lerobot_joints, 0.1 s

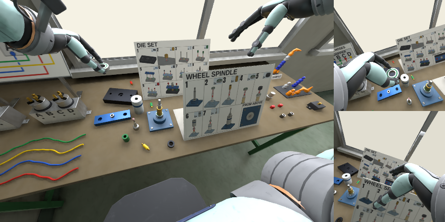R joints 127 119 -77 125 -95 88 -142, 378 -313 385, 12 46 -88, 97 -26 0, 81, tips 13 -10 103, 18 89 104, 3 90 105. L joints 119 69 -77 122 104 -74 123, 462 43 327, 4 -50 -87, -100 -8 0, 19, tips 13 -18 105, 13 -61 105, 5 -37 55. Torso joints 225. Base. Head -19 44. Camera 145 -28 492, 57 -23 -79, -32 -95 5
{"right_j1.pos": 127.3, "right_j2.pos": 118.8, "right_j3.pos": -77.5, "right_j4.pos": 125.0, "right_j5.pos": -95.5, "right_j6.pos": 88.4, "right_j7.pos": -142.5, "right_grip.pos": 100, "right_thumb_x.pos": 12.7, "right_thumb_y.pos": -10.4, "right_thumb_z.pos": 103.3, "right_index_x.pos": 17.8, "right_index_y.pos": 89.0, "right_index_z.pos": 104.3, "right_middle_x.pos": 3.4, "right_middle_y.pos": 89.6, "right_middle_z.pos": 105.3, "left_j1.pos": 119.5, "left_j2.pos": 69.3, "left_j3.pos": -76.7, "left_j4.pos": 121.7, "left_j5.pos": 104.1, "left_j6.pos": -74.0, "left_j7.pos": 123.4, "left_grip.pos": 23, "left_thumb_x.pos": 13.3, "left_thumb_y.pos": -18.1, "left_thumb_z.pos": 104.7, "left_index_x.pos": 13.0, "left_index_y.pos": -61.3, "left_index_z.pos": 105.0, "left_middle_x.pos": 5.2, "left_middle_y.pos": -37.4, "left_middle_z.pos": 54.9, "t1.pos": 225.2, "forward.pos": 0.0, "left.pos": 0.0, "turn_left.pos": 0.0, "pan.pos": -18.9, "tilt.pos": 43.7}

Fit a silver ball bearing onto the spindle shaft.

{"right_j1.pos": 127.3, "right_j2.pos": 118.9, "right_j3.pos": -77.5, "right_j4.pos": 125.0, "right_j5.pos": -95.4, "right_j6.pos": 88.4, "right_j7.pos": -142.5, "right_grip.pos": 100, "right_thumb_x.pos": 12.6, "right_thumb_y.pos": -10.3, "right_thumb_z.pos": 103.3, "right_index_x.pos": 17.8, "right_index_y.pos": 89.0, "right_index_z.pos": 104.3, "right_middle_x.pos": 3.4, "right_middle_y.pos": 89.6, "right_middle_z.pos": 105.3, "left_j1.pos": 120.1, "left_j2.pos": 68.3, "left_j3.pos": -76.7, "left_j4.pos": 120.9, "left_j5.pos": 104.6, "left_j6.pos": -74.4, "left_j7.pos": 123.8, "left_grip.pos": 4, "left_thumb_x.pos": 13.8, "left_thumb_y.pos": -23.3, "left_thumb_z.pos": 104.1, "left_index_x.pos": 13.5, "left_index_y.pos": -56.5, "left_index_z.pos": 104.2, "left_middle_x.pos": 5.2, "left_middle_y.pos": -37.4, "left_middle_z.pos": 55.0, "t1.pos": 225.2, "forward.pos": 0.0, "left.pos": 0.0, "turn_left.pos": 0.0, "pan.pos": -18.9, "tilt.pos": 43.7}
